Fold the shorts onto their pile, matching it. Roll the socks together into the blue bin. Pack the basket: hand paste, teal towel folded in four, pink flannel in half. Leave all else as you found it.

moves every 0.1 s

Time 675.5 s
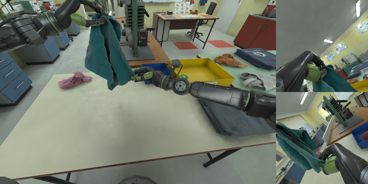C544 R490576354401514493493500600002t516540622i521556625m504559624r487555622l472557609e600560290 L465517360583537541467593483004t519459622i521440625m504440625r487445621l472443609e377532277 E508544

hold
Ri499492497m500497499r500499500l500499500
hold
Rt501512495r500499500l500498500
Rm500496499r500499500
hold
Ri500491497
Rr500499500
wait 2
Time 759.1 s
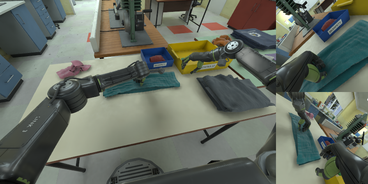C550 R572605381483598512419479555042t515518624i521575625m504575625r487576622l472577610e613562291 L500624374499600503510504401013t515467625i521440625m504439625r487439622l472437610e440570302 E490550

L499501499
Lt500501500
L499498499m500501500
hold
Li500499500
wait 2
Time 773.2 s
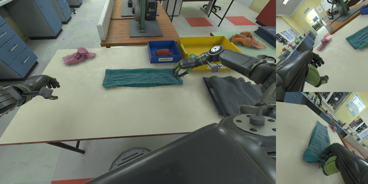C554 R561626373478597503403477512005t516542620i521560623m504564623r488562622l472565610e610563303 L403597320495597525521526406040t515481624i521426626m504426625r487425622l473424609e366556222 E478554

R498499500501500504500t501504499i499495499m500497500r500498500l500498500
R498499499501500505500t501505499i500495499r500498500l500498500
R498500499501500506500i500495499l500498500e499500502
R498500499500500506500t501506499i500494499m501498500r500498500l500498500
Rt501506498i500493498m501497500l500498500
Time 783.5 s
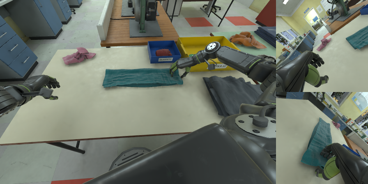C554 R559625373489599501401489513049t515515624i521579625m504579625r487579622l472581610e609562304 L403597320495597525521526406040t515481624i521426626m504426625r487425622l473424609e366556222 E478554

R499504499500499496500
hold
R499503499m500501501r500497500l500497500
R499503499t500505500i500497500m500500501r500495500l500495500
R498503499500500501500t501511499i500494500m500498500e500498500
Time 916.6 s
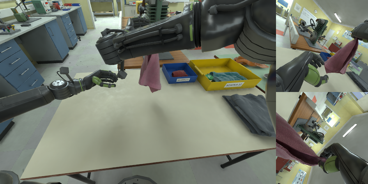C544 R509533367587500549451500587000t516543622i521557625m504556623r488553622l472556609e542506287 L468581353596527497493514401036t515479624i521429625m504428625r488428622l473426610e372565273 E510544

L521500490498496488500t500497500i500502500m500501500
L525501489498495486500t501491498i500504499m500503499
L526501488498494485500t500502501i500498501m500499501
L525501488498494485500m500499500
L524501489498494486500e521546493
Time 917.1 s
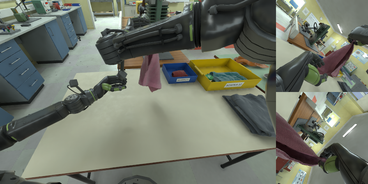C544 R509533367587500549451500587000t516543622i521557625m504556623r488553622l472556609e542506287 L481581348600502506506510401031t515476624i521430626m504429625r488428622l473426610e379588271 E510544

L523500489498495487500e523540493
L522500490498495488500e524538493
L519500491498496490500e522532493
L511500494499498494500e513518496
L504499497e504505498
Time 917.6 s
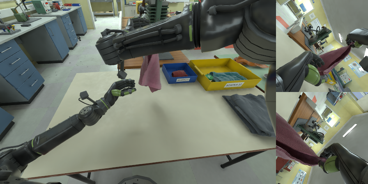C544 R509534367587500549451500587000t516543622i521557625m504556623r488553622l472556609e542506288 L490581344598483514515505401034t515478625i521429626m504429625r488428622l473426610e389605268 E510544

hold
L501499499500500500500
hold
hold
hold
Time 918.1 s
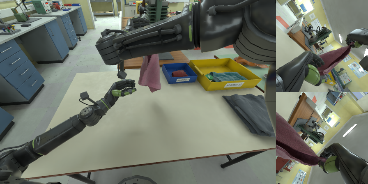C544 R509534367587500549451500587000t516543622i521557625m504556623r488553622l472556609e542506288 L490581344597483514515505401034t515478625i521429626m504429625r488428622l473426610e390605268 E510544

hold
hold
hold
hold
hold
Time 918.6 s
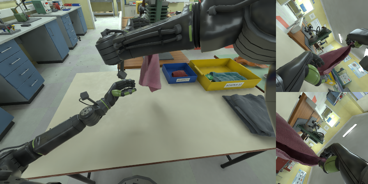C544 R509534367587500549451500587000t516543622i521557625m504556623r488553622l472556609e542506288 L490581344597483514515505401034t515478625i521429626m504429625r488428622l473426610e390605268 E510544

hold
hold
hold
hold
hold
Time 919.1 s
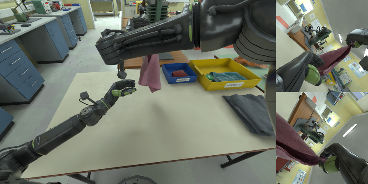C544 R509534367587500549451500587000t516543622i521557625m504556623r488553622l472556609e542506288 L490581344597483514515505401034t515478625i521429626m504429625r488428622l473426610e390605268 E510544

hold
hold
hold
hold
hold
hold
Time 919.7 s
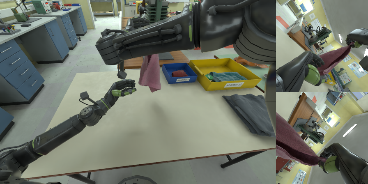C544 R509534367587500549451500587000t516543622i521557625m504556623r488553622l472556609e542506288 L490581344597483514515505401034t515478625i521429626m504429625r488428622l473426610e390605268 E510544

hold
hold
hold
hold
hold
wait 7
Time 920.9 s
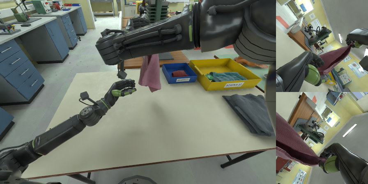C544 R509534367587500549451500587000t516543622i521557625m504556623r488553622l472556609e542506288 L490581344597483514515505401034t515478625i521429626m504429625r488428622l473426610e390605268 E510544

hold
hold
hold
hold
hold
hold
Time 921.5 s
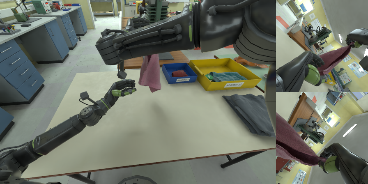C544 R509534367587500549451500587000t516543622i521557625m504556623r488553622l472556609e542506288 L490581344597483514515505401034t515478625i521429626m504429625r488428622l473426610e390605268 E510544

L505498500500498500500t500498499i500501499m500502500r500502500l500502500
L510497500501496501500
L513496500501496501500t500498500i500501500
L514496500500495501500
L514497501500495501500
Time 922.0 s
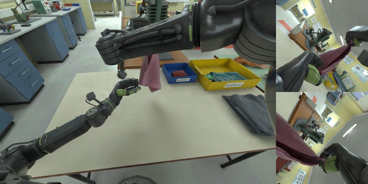C544 R509534367587500549451500587000t516543622i521557625m504556623r488553622l472556609e542506287 L496580345596484521522505403030t515476624i521430626m504431625r488430622l472427610e393606272 E510544

L514497502500495502500
L514496502500495502500
L513495502500496502500
L512496502499497502500
L510497502499497502500
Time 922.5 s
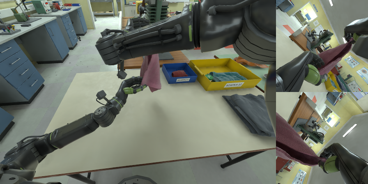C544 R509534367587500549451500587000t516543622i521557625m504556623r488553622l472556609e541506287 L502579348595487528529505405030t515475625i521431626m504431625r488430622l472427610e398608279 E510544

L507498501500498501500
hold
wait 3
Lt500497499i500502499r500502500l500503500
Lt500491498i500505499m500502500
L500498500t500498500i500502500m501500500r500504500l500504500
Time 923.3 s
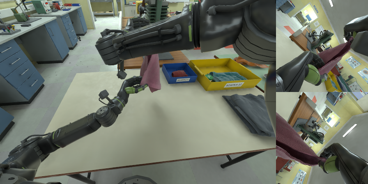C544 R509534367587500549451500587000t516543622i521557625m504556623r488553622l472556609e541506287 L503579348595488530530506405026t515473624i521433625m504431625r488431622l472430610e400608280 E510544

Lt500494499i500503500m500501500
L500499500t500502501i500501500m500503500
Lt500496499i500503499m500502499
Lt500501501i500502500m500504500r500502500l500502500
L501499500t500498500i500501500m500499500
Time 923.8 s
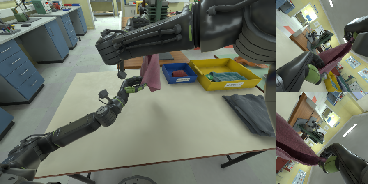C544 R509534367587500549451500587000t516543622i521557625m504556623r488553622l472556609e541506287 L503579348595488530530506405019t515469624i521436625m504434624r488434622l472432610e400608280 E510544

Lt501492498i500503499m500501500r500504500l500504499
L501498499t500498499i500500501r500504500l500505499
Lt500494499i500502500m500503500l500504500
Lt499505502i500497501m500499501r499500500l500500501
L501499500t500497500i500502499m500501500r500499500l500498500
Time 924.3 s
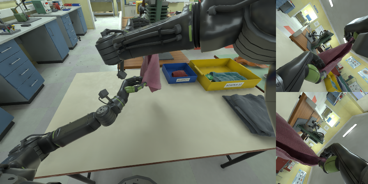C544 R509534367587500549451500587000t516543622i521557625m504556623r488553622l472556609e541506287 L503579349595488530530506405013t515464623i521438625m504436625r488439622l472437609e400608281 E510544

Lt500504501i500501500m500502500
Lt500496499i500503500m500502500
Lt500501501i500502501m500504501r500502500l500502500
L500499499t500498500i500499500m499500500
Lt501492498i500503499m500502499
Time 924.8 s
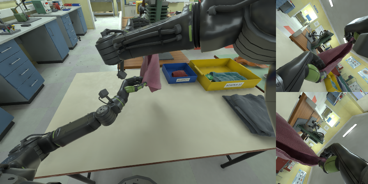C544 R509534367587500549451500587000t516543622i521557625m504556623r488553622l472556609e541506287 L503579349595488530530506405011t515465624i521439625m504438625r488440622l472437609e400608281 E510544

Lt500501501i500501500m500502500
Lt500501501i500503501m500504501r500502500l500502500
L501499500t500499500i500501500m500501500r500504500l500504500
Lt501487496i500507498m500504498r500505500l500505500
Lt501485495i500507497m500504498r500505500l500505500
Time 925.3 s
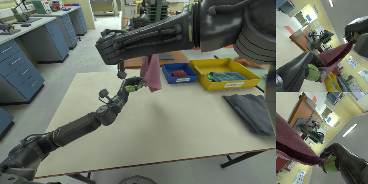C544 R509534367587500549451500587000t516543622i521557625m504556623r488553622l472556609e541506287 L503579349595488530530506405001t516459623i521443625m504442624r488444622l472442609e400608281 E510544

hold
Lt501487495i499508497m500503499
hold
Lt501487494
hold
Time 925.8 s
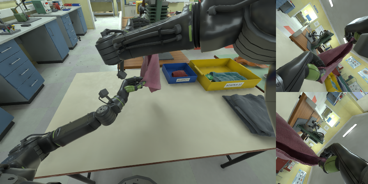C544 R509534367587500549451500587000t516543622i521557625m504556623r488553622l472556609e541506287 L503579349595488530530506405000t516457623i521442625m504444624r488446622l472444609e400608281 E510544

hold
hold
hold
hold
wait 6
R502499498500499500500 L500498499
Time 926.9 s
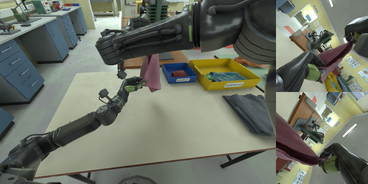C544 R509534367587500549451500587000t516543622i521557625m504556623r488553622l472556609e541506287 L503579349595488530530506405000t516458623i521442625m504444624r488446622l472444609e400608281 E510544

R504498496499495501500e515501503 L499498499500503501500
R506497495499492501500e527502505 L498498499500506501500
R508497494499490501500e532504505 L498498498501508502500e485483504
R508496493498489501500e533504503 L498497498501509502500
R508497493498489502500 L497497498500509502500e485480505
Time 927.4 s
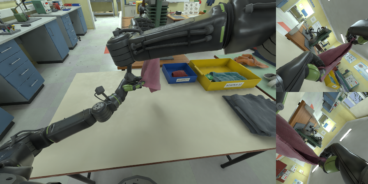C544 R511533366579502562438501579000t516543622i521557625m504556623r488553622l472556609e555507289 L502578349598490519520507402000t516458623i521442625m504444624r488446622l472444609e394601282 E510544

R508496493498489502500 L497497498500509501500e485479505
R509497493498488501500 L496497498501509502500
R509497492498488501500 L497496497501510502500e489482503
R510497492498488502500 L497496498501510502500e490483503
R510497492498487502500 L497496498500510502500
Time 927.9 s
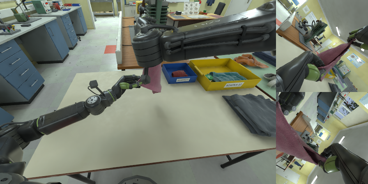C544 R515533363563507577422502563000t516543622i521558625m504556623r488553622l472556609e572506285 L499577347600493502502508400000t516458623i521442625m504445624r488446622l472444609e388591284 E510544

R510498492498487502500 L497496498500511502500
R510498492498487502500 L497495497501511502500
R510498492498486502500 L496495497501511502500
R511497492498486502500 L496495498501511502500e501502500
R511497492498486502500 L497495498501511502500e504506500
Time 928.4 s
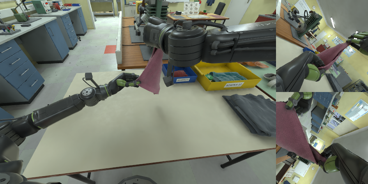C544 R519532360541513590409501541000t516544622i521558625m504556624r488553622l472556609e591510279 L497575346598496481482509402000t516458623i521442625m504445624r488446622l472444609e387589285 E510544

R511498491497486502500 L497496497500511503500t501487495e505505502
R512498491497485501500 L497495497501511503500e504501504
R512498492497485501500 L497495497501510503500e503498506
R512499492496486501500 L497493496503506504500e498491505
R512499492495486499500 L496492496504503506500i500509497
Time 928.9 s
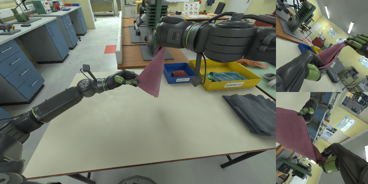C544 R523533356515519597401501515000t516544622i521558625m504556624r488553622l472556609e605514268 L495573344593503464464509407000t516457623i521442625m504445624r488446622l472444609e387588287 E510544

R512499491494486498500e509485472 L495492495505501507500l500501500
R511501491494486499500e498472469 L495491495505500508500
R511502492494485500500 L495490495506500508500r500501500
R512501493495486500500e471453469 L495490496506501507500
R513499493495487500500e478469479 L495490496505501507500
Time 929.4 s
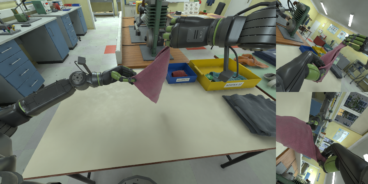C544 R528534352489529595401503488000t516545622i521559625m504557624r488553622l472556609e602498252 L492569342591519464462513409000t516457623i522442625m504445624r488447622l472445609e383578287 E510544

R513503492494486499500e493490492 L495490495505501508500t501487495
R513507491493485498500e504503500 L496489495505500508500
R513507491494486498500e508508503 L497489495505500507500m501502500
R512507491494486499500e508509505 L497490494505501507500
R510506490494486499500e507510507 L497490494505501507500t501487494i499510497
